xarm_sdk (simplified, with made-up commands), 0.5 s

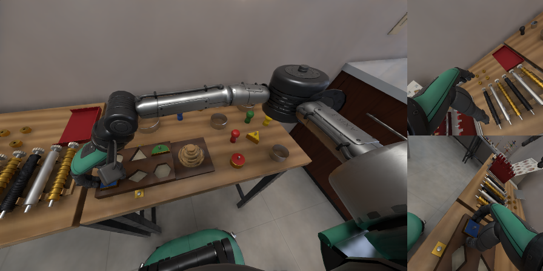R 365 163 36, 0 0 -100, -1 100 0, 47, tips 15 17 124, 24 79 125, 7 79 125, -10 42 57, -22 41 52. L 417 473 228, 0 0 -100, -100 0 0, 96, tips 15 12 123, 21 -106 124, 4 -106 125, -13 -107 122, -28 -104 102. Base. Camera 170 -23 398, 60 -21 -77, -26 -96 6
right.set_servo_cartesian([365.2, 162.6, 36.0, 179.8, 0.0, -179.5])
right.set_gripper_position(415)
right.move_thumb(15.0, 17.0, 124.4)
right.move_index(23.8, 79.2, 125.4)
right.move_middle(6.8, 78.6, 125.2)
right.move_ring(-10.0, 42.4, 56.6)
right.move_little(-22.0, 40.9, 51.7)
left.set_servo_cartesian([417.0, 472.9, 227.9, -179.9, -0.2, -89.9])
left.set_gripper_position(850)
left.move_thumb(15.1, 12.0, 123.1)
left.move_index(21.1, -105.7, 124.2)
left.move_middle(4.0, -106.2, 125.3)
left.move_ring(-12.5, -106.9, 121.6)
left.move_little(-28.1, -104.4, 102.2)
base.move(0.0, 0.0, 0.0)

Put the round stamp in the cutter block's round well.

right.set_servo_cartesian([364.5, 152.6, 68.0, 179.8, 0.0, -178.8])
right.set_gripper_position(523)
right.move_thumb(15.0, 9.5, 124.4)
right.move_index(23.9, 83.7, 125.3)
right.move_middle(6.8, 84.5, 125.2)
right.move_ring(-10.0, 40.8, 64.0)
right.move_little(-21.2, 39.3, 58.9)
left.set_servo_cartesian([417.0, 472.7, 228.0, -179.9, -0.2, -89.9])
base.move(0.0, -0.1, 0.0)
